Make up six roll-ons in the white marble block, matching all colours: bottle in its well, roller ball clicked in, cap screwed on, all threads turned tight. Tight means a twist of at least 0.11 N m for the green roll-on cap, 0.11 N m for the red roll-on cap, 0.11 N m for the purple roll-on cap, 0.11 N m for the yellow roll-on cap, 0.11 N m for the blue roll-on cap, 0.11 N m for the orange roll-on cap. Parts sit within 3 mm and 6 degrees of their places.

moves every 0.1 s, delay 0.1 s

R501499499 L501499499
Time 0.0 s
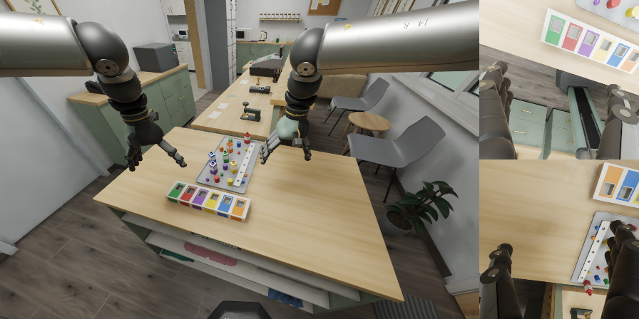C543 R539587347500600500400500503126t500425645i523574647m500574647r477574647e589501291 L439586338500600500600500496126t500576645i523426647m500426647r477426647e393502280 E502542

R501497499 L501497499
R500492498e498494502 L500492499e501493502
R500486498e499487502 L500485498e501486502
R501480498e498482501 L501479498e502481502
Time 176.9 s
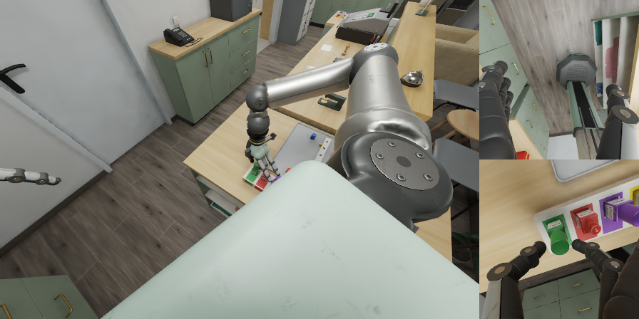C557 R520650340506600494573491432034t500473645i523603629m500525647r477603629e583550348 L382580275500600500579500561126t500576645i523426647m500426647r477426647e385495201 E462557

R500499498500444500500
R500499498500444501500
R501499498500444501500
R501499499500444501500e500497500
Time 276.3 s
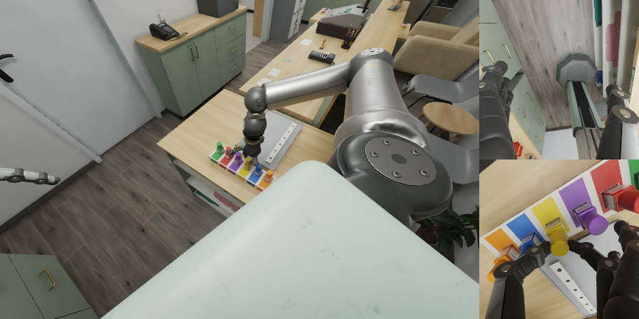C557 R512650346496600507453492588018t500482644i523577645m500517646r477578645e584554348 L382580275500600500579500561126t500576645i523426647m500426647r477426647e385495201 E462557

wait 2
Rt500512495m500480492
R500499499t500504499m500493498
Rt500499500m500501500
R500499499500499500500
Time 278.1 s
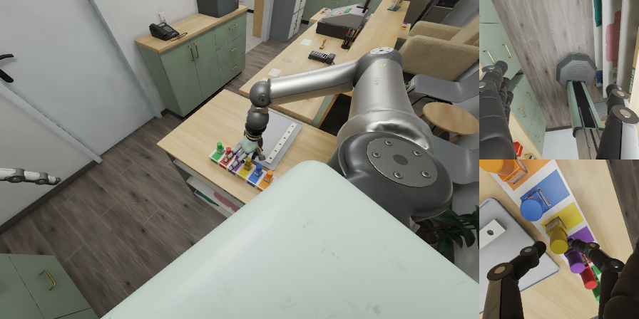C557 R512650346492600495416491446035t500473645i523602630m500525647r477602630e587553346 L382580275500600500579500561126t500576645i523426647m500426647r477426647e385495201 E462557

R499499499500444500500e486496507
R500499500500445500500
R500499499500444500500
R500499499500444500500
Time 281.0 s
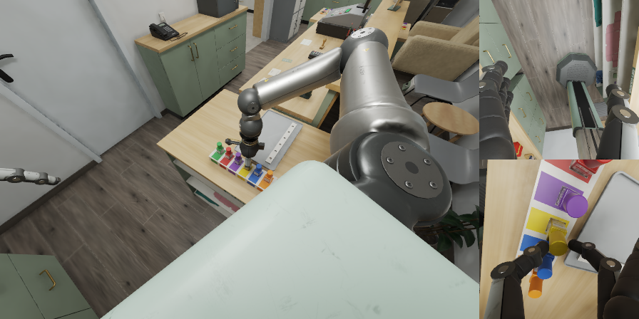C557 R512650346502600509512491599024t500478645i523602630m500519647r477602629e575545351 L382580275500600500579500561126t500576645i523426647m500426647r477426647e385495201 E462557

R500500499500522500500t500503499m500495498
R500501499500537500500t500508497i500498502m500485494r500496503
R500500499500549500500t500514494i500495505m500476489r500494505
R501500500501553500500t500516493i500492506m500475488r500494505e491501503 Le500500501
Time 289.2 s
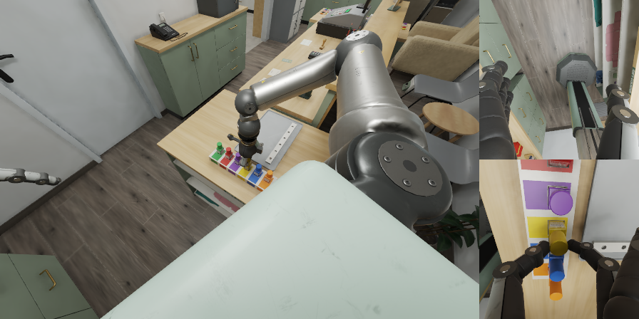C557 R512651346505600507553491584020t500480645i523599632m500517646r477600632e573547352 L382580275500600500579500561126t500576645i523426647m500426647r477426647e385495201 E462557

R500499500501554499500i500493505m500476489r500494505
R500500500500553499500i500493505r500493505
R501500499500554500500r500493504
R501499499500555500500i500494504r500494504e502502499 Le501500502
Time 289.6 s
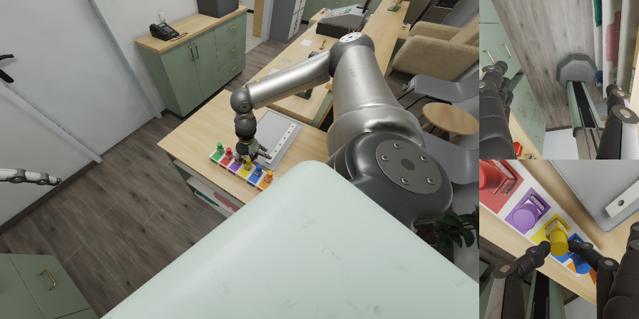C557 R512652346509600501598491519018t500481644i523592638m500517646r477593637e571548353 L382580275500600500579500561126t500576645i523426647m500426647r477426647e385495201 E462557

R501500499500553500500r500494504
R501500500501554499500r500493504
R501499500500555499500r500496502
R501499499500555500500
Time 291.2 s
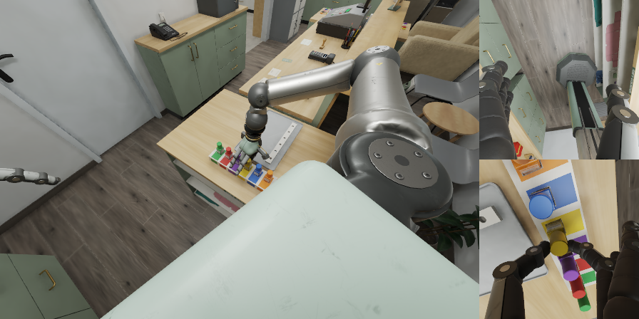C557 R512651346493600494421491439018t500481644i523586642m500517646r477581644e586552347 L382580275500600500579500561126t500576645i523426647m500426647r477426647e385495201 E462557

R501499498500525500500
R500499498500524500500
R500499499500524500500
R500500499500525499500
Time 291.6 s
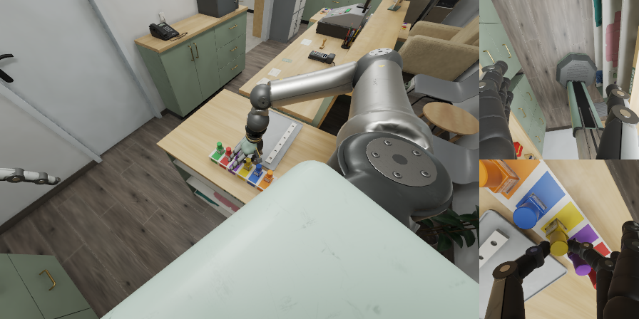C557 R512651346491600497404491472018t500481644i523586642m500517646r477581644e587553346 L382580275500600500579500561126t500576645i523426647m500426647r477426647e385495201 E462557

R500500498500525499500
R500499498501525500500e499499501
R500499499500500500500
hold
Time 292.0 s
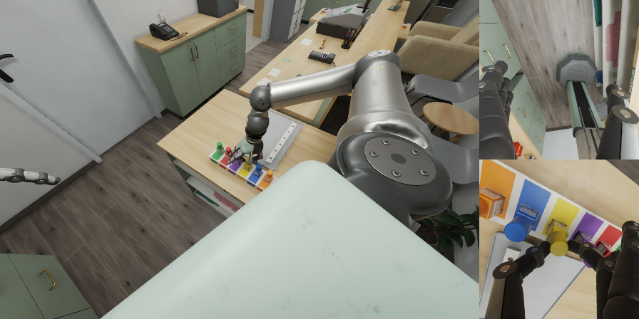C557 R512651346491600501401491510018t500481644i523586642m500517646r477581644e587554346 L382580275500600500579500561126t500576645i523426647m500426647r477426647e385495201 E462557

hold
hold
hold
R500499499500501500500
R500499499500506500500
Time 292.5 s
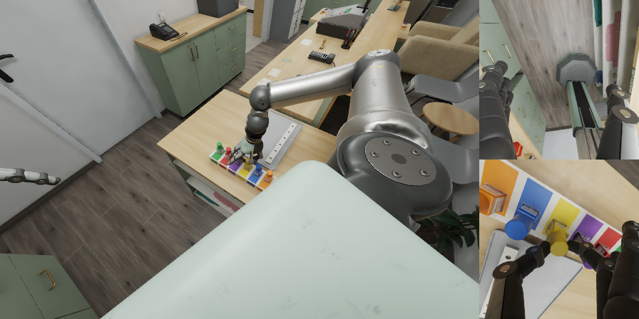C557 R512652346492600500400492500018t500481644i523586642m500517646r477581644e587554346 L382580275500600500579500561126t500576645i523426647m500426647r477426647e385495201 E462557

R500499499500511500500
R500499498501512500500
R500499498501510500500
R500499499500506500500
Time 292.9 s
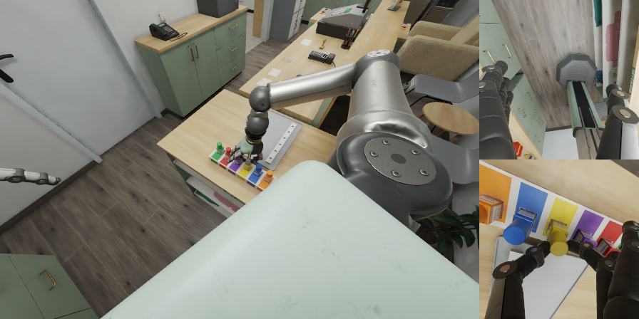C557 R512652346492600501401491515018t500481644i523586642m500517646r477581644e587554346 L382580275500600500579500561126t500576645i523426647m500426647r477426647e385495201 E462557

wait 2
Rt500512496m500482493r500499500
Rt500504499m500494498
R500498499t500499500m500501500r500501500
Rr500501500
Rt500499500
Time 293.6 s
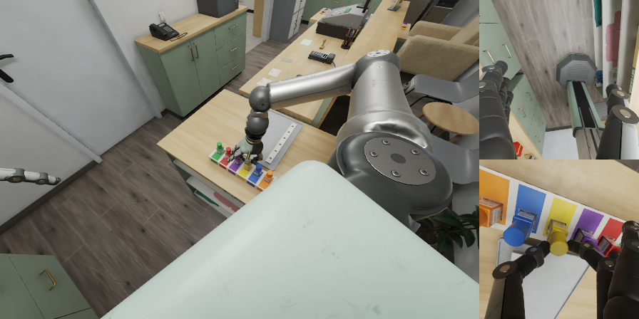C557 R512651346492600501402492518020t500480645i523586642m500518646r477580644e587554346 L382580275500600500579500561126t500576645i523426647m500426647r477426647e385495201 E462557

R501498498m500501500
R501494498t500497500m500503500
R500488499t500493500i500505496m500508500r500507496
R499480499500497500500t500489500i500509494m500511500r500511493
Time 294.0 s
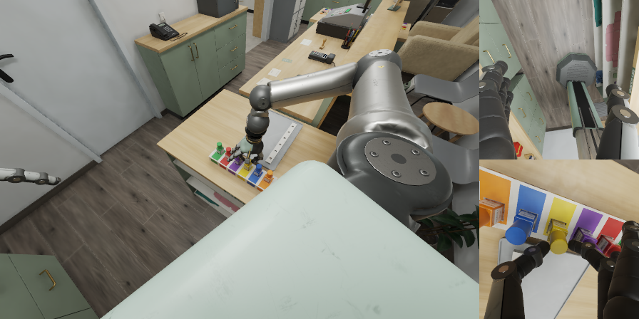C557 R512650346492600502402492518025t500478645i523586642m500520646r477581644e587554346 L382580275500600500579500561126t500576645i523426647m500426647r477426647e385495201 E462557

R498472498500491499500t500487500i500510493m500512500r500512492
R494466496500480498500t500487500i500511492m500512500r500512492e491485506
R490463495500470497500t500487500i500506495m500512500r500512491e482475508
R488464495500464497500t500487500m500512500r500509493e476466508
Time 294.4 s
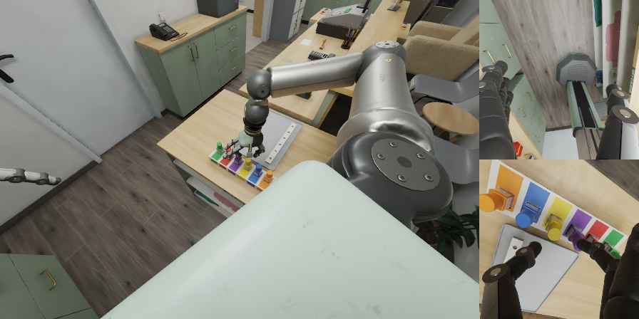C557 R510637345493600500400493496051t500465645i523596635m500533647r477595635e586550346 L382580275500600500579500561126t500576645i523426647m500426647r477426647e385495201 E462557

R488467495501462496500t500487500i500504496m500513500r500505495e474460507
R490472495501467497500t500488500i500504496m500512500r500503497e477464504
R492479495501474498500i500503497r500504497e481468501
R496487497501484499500e489480500
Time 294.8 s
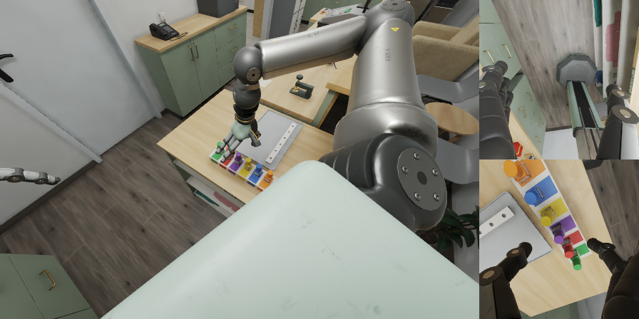C557 R505624343499600499415499447078t500452645i523601630m500548647r477599632e578533349 L382580275500600500579500561126t500576645i523426647m500426647r477426647e385495201 E462557

R499492499501491499500e493488500
R500497499r500501499e494493500
hold
hold
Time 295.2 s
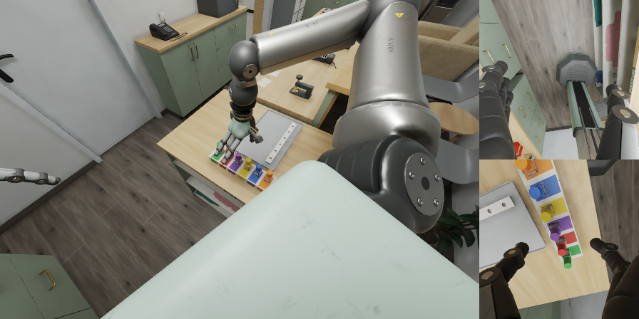C557 R504621343500600500423500436084t500448645i523602629m500550647r477603629e574527349 L382580275500600500579500561126t500576645i523426647m500426647r477426647e385495201 E462557

hold
hold
hold
hold
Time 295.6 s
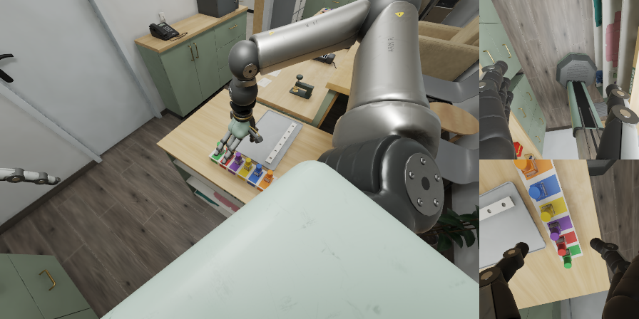C557 R504621343500600500423500437084t500448645i523602629m500550647r477603629e574527349 L382580275500600500579500561126t500576645i523426647m500426647r477426647e385495201 E462557

hold
hold
hold
hold
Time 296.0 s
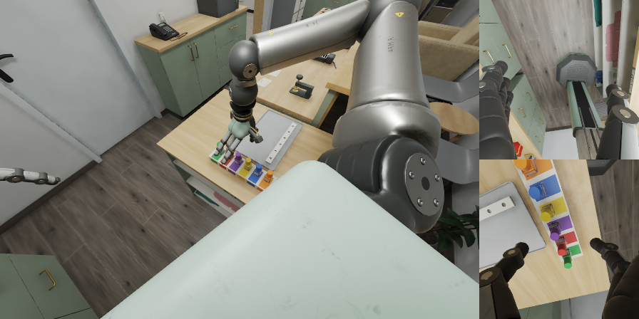C557 R504621343500600500423500437084t500448645i523602629m500550647r477603629e574527349 L382580275500600500579500561126t500576645i523426647m500426647r477426647e385495201 E462557

done
